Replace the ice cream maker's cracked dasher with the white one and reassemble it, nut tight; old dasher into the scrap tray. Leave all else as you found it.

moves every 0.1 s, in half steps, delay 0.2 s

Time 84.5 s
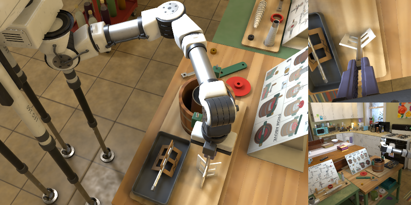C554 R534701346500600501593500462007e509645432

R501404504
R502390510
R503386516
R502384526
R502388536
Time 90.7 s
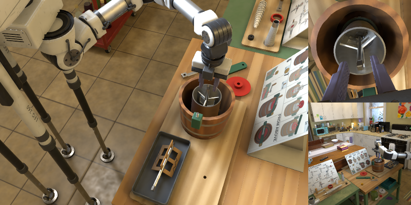C554 R538691404499600500593501462034e489644478

R564476566
R578504578
R583528586
R581540586502500498505
R576552581502500498500
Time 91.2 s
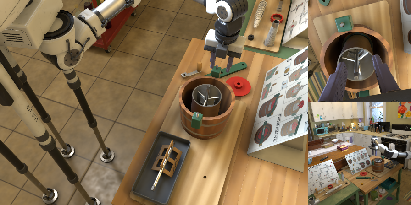C554 R549681416500600500593500462040e488640479

R573564575502500498503
R568578568
R559590561500500498503
R549602551
R539610540502500500503
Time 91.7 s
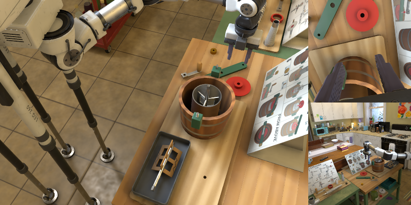C554 R568694436500600500593500462048e490648478

R529618526
R519618517
R510602511
R505578505500500498500
R502542500
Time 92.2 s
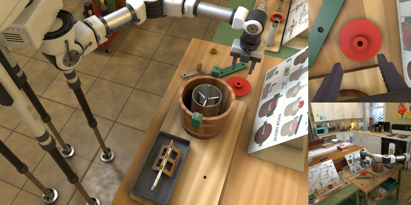C554 R577722445499600500593501462054e493662476

hold
R500500500
hold
hold
R500524500
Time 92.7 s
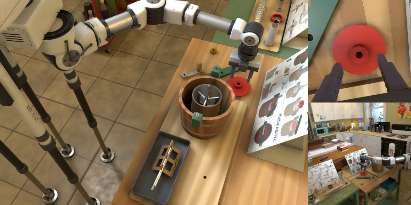C554 R578732446500600500593500462054e493667475

R500548500
R498558500
R500546500500502500500
R500526500
hold
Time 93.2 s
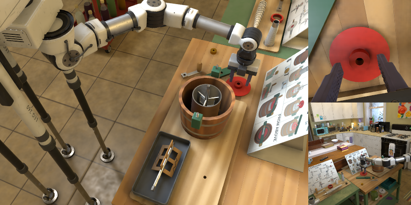C554 R578739446500600500593500462054e493670475

hold
R500498502500500500460
R500498500500500500460
R500500500500500500460
hold
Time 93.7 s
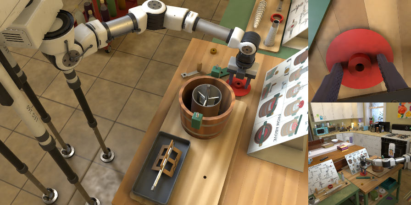C554 R578743446500600500592500461054e493672474

R500500500500500500460
R500500500500500500466
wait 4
R500472500
R500442500
R498408498
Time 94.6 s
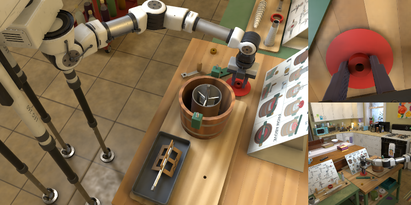C554 R578743446500600500592500461033e493672474

R495394495
R493384493
R490384489
R485384484e494450503
R480386479
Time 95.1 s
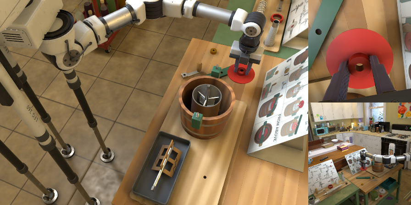C554 R577718445500600500592500461033e492661477

R473390470
R465396463
R454406453
R446418442
R436438432
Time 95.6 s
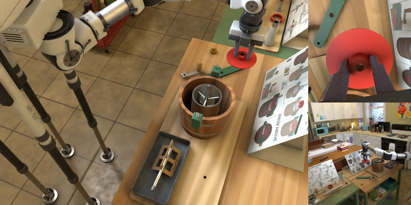C554 R570691438500600500592500461033e491648477

R428458423
R421476418
R419488416
R419498414
R421508418
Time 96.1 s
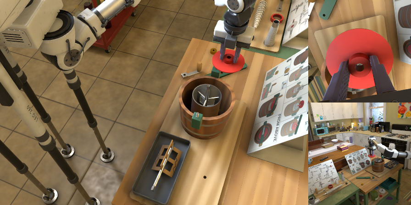C554 R553678420501600501592500461033e487639478

R439522435
R460530456
R482524479
hold
hold
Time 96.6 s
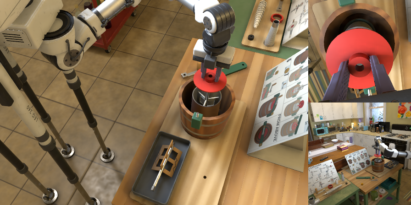C554 R538682404500600501592500461033e488639477

hold
R500514500
R500528500
R500544500
R502554500
R500560500
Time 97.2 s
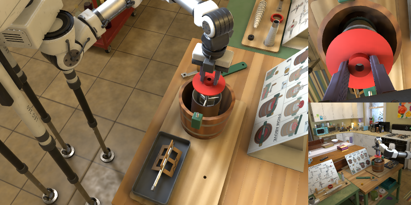C554 R538685404500600500592500461033e488640478

R500556500498500500500
R500546500
R500534500
R500520500
hold
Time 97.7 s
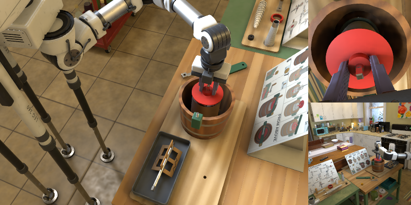C554 R538699404500600500592500461033e489647479

hold
R500504500500500500523
hold
hold
hold
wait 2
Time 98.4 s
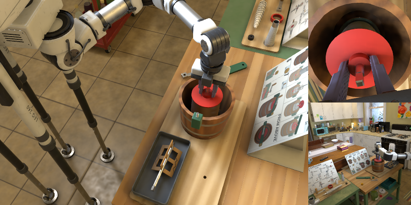C554 R538701404500600500592500461037e489648479

hold
hold
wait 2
R500472500
R500442500
R503420506500504500500
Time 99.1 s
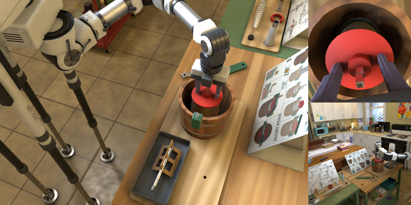C554 R538701404500600500592500461056e489648479

R507422517500510500500
R520438545502516500500
R531462574502520500500
R538488595500522500500e469494532
R541508601500524500500e463492535
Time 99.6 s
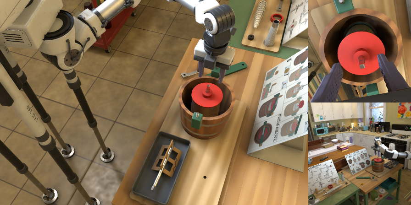C554 R540684410500600500589500454056e487641480

R541522603500526500500e470502529
R543530600502526500500
R541538601502524500500
R540544597502524500500
R537556591500524500500
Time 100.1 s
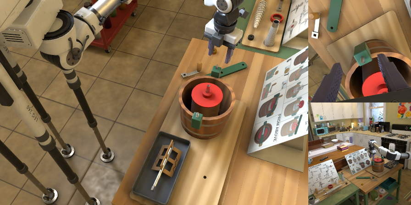C554 R550688434500600500577500436056e480642487

R536564583500524500500
R531576576502524498500
R528584568502524498500
R521594555502526500500
R519600543500526500503
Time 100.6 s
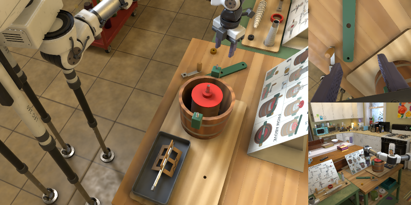C554 R559703456500600500562500422056e477651491

R515606530500524498500
R510606523502522498500
R504590512502520500500
R501568504502516500503
R500536502500508500503
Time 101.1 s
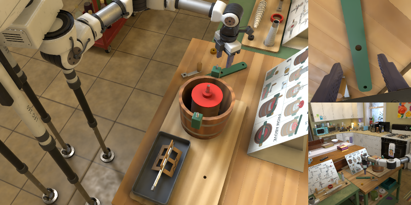C554 R563729465500600500544500410056e477664492

R500514500500502498503
hold
R500500500500500500500
R500498500
hold
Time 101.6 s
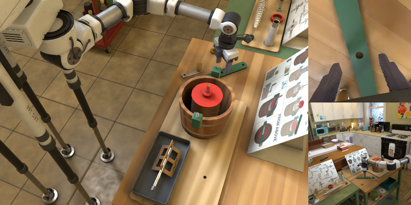C554 R563736465501600500540500408059e477668492

hold
hold
R500526502
R500550502
R500558500
R500544500
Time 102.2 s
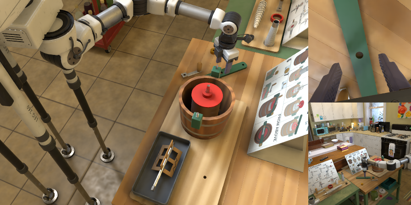C554 R563737465500600501540500408059e477668491

R500526500
hold
hold
R498500500500500500460
R498500500500500500460
